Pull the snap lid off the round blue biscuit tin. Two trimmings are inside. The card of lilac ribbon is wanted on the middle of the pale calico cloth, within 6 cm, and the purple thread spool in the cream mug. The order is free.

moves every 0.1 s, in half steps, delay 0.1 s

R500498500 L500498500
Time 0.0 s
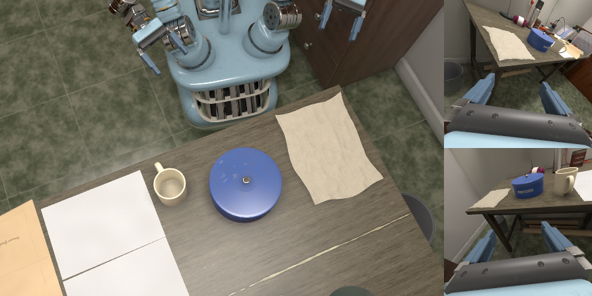C570 R469799423564532430425506434094e432802540 L593800451470537412406476523094e567796567

R500494500 L500494500
R500482500e500484500 L500482500e500484500
R500464500e500466500 L500464500e500466500
R500448500e500452500 L500448500e500452500
R500440500e504450497 L500442500e499450497
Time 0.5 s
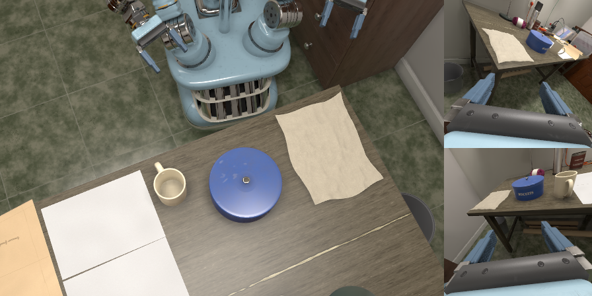C570 R469795423564532430425506434094e433799540 L593795451470537412406476523094e567793567

R500446500e501452498 L500446500e499452497
R500450500e500454500 L500450500e500454500
R500454500e500454500 L500454500e502454501
R500452500e500454500 L500454500e500454500
R500452500e500454500 L500452500e500454500
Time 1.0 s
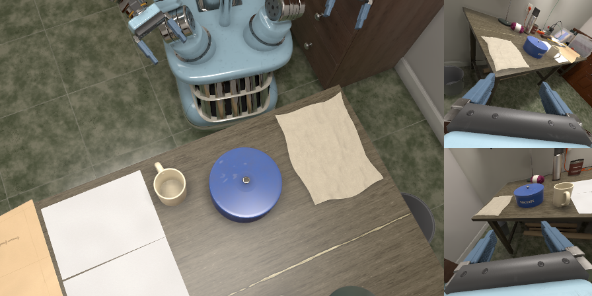C570 R469782423564532430425506434094e433787540 L593783451470537412406476523094e567781566

R500460500e497456501 L500458500e500456500
R500472500e496464503 L500470500e501462503
hold
hold
hold
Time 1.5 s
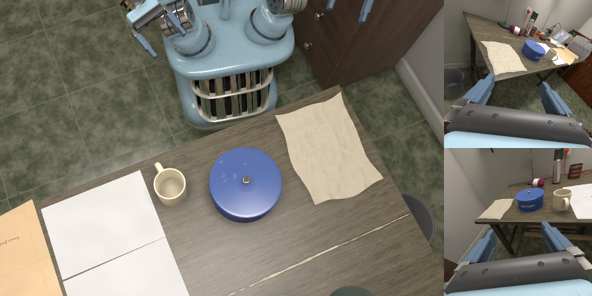C570 R469775423564532430425506434094e432777540 L593776451470537412406476523094e567771567

hold
hold
R512498481496504498500
R526498462491506495500
R546498436484512492500
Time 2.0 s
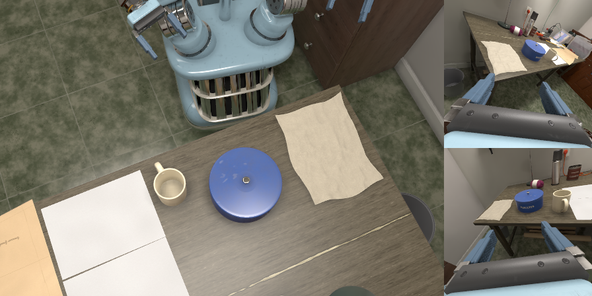C570 R470775420563530429424505435094e432777540 L593776451470537412406476523094e567772567

R558496417480516490500
R566496406480524492500
R572496402480528492500
R575494406480534494500
R575494410484536496460
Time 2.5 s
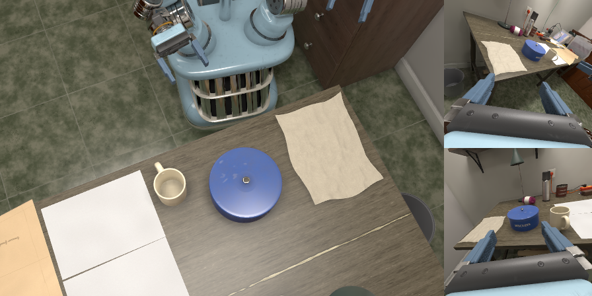C570 R485775399551514415414501448094e428771526 L593776451470537412406476523094e567772567

R576494413486538497460
R576494413489540499460
R576496413498538504473
R571500413508534506500
R562502417520528508500 L500498500
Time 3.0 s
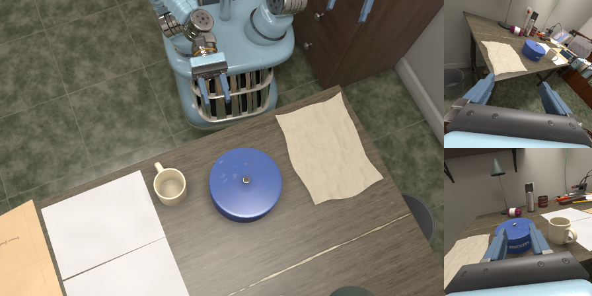C570 R504774377522508403402498478046e438760497 L593776451470537412406476523094e567772567

R554502424530520511500
R546500432537510512500
R539498437537504510500
R529496439537498510500
R525496439538494508500
